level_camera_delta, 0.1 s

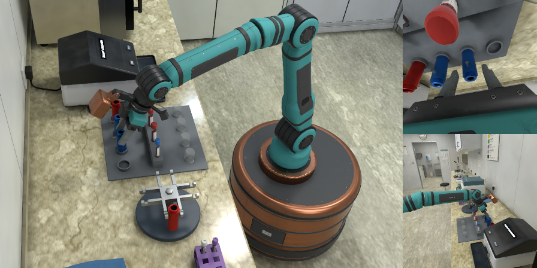R -165 1146 1138, -44 89 -10, 23 0 -97, 54. Camera 1225, 5 70 71, 100 -8 0

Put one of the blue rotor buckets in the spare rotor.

R500500500500500500460
